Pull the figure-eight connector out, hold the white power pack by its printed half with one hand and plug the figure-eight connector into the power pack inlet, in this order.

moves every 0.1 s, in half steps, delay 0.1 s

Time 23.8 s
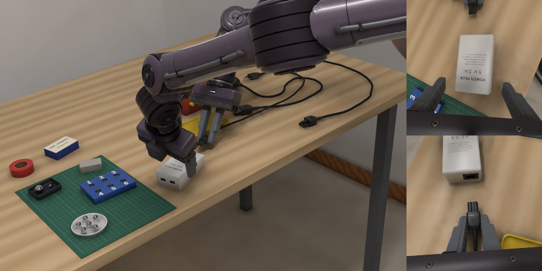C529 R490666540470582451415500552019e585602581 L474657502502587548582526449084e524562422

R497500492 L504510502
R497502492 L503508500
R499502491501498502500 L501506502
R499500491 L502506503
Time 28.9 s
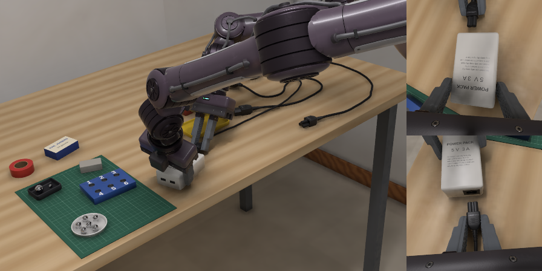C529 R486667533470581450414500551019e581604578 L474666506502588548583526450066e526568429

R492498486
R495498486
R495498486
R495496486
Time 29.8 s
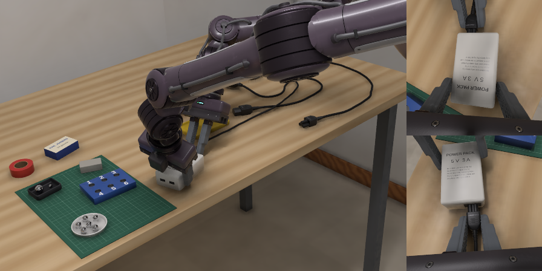C529 R483667529470582450414500551019e577605575 L473666506502588548583525451066e526568429

R495498486 L507498507
R493498483 L510498510
R493498483 L511500512
R493498480 L513500515501502502500
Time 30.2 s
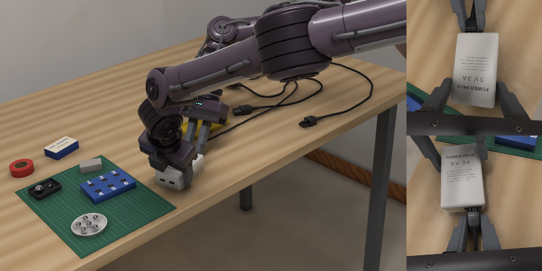C529 R482667528471582451414500552019e576605575 L473665505502588548584525451066e526568429

R492498479 L515498518
R491498477497500502500 L517498520
R492498474 L519498523
hold
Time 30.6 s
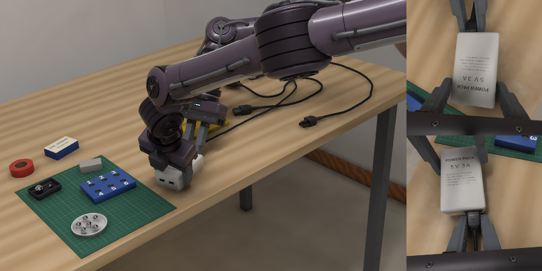C529 R481667526470582451415500552019e575605574 L473666505500589546584525451066e526567430

L521498522
R499498488e496508488 L518498519
R504498495 L516498516
R507498500 L514498510
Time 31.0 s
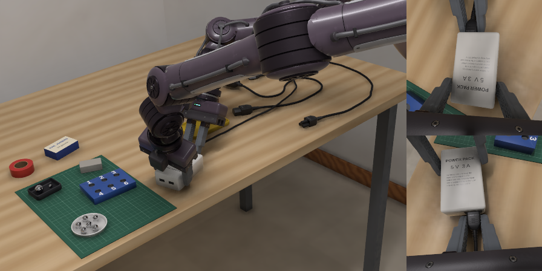C529 R481667526470582451415500552019e575606573 L473666506500589546584525451066e526567430

R508498504 L511498505
R508498504 L506498501
R505498504 L503498498
R505500504
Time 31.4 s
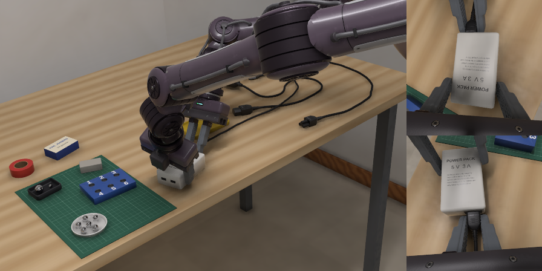C529 R483667527470581450415500552019e577606574 L474666507502588547583525450066e526568430

hold
hold
R502498499500500500500
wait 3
R502498499500500500519 L501498494501500502518
hold
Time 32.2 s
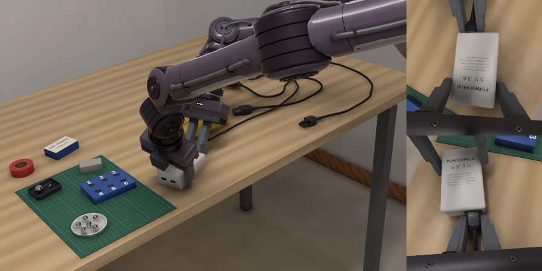C529 R483667527470581450415500552019e577606574 L474666507502588548583525450066e526568430

hold
R504498499
L503498498
hold
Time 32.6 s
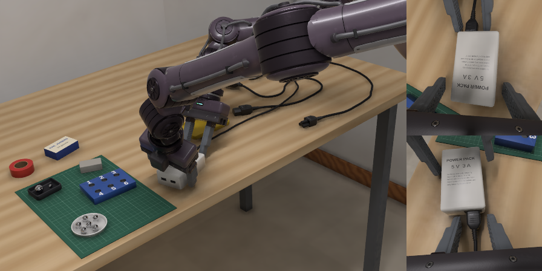C529 R483668528470581450415500552038e577606574 L473666506501588548583526450084e526568429

hold
R505490504 L503490498
R508482511 L503478493
R514470520502500499500 L504462488
R517458525e504470534 L504450485
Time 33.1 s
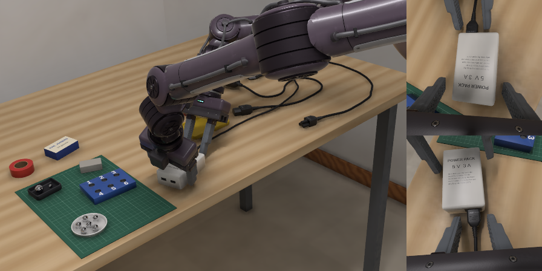C529 R483666529470581450415500552038e578605575 L473664506501588548583526450084e525566428

R520452528e508464539 L503442483
R521452529e509464537 L503440483
R519456523e506460537 L504448485
R514464517e504468527 L504460488
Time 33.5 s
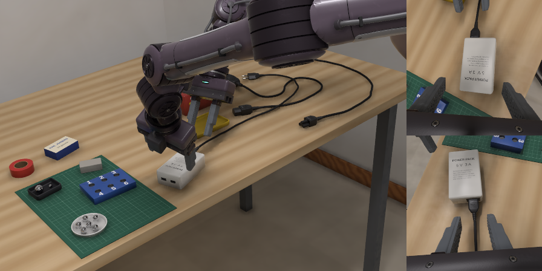C529 R487656535470581450415500552038e581598584 L474652503501588548583526450084e523558420

R510480510 L501476492
hold
hold
hold
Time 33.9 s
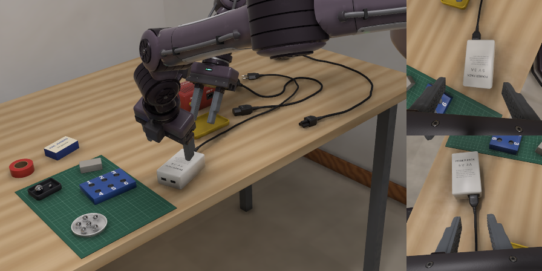C529 R489651538470581450415500552038e582593588 L473646501501588548583526451084e522555417

hold
hold
hold
hold
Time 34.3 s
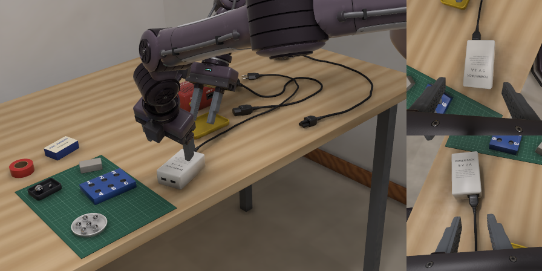C529 R489651538470581450414500552038e582593588 L474646501501588548583526450084e522555417

hold
hold
hold
hold
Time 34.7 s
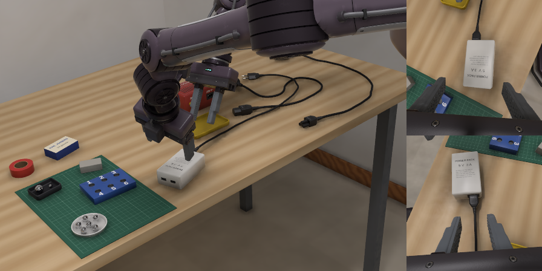C529 R489651538470581450414500552038e582593588 L473646501501588548583526450084e522555417

done
